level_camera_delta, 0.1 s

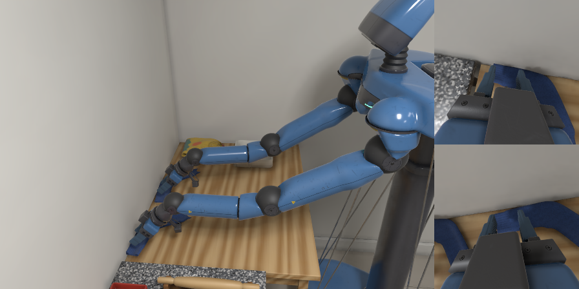R -280 876 1228, -70 71 9, 12 0 99, 47. L -331 876 926, -70 71 9, 12 0 99, 47. Base. Camera 937, -2 48 88, 100 5 0

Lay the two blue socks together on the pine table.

R500516500500500500500 L500516500 B500500500
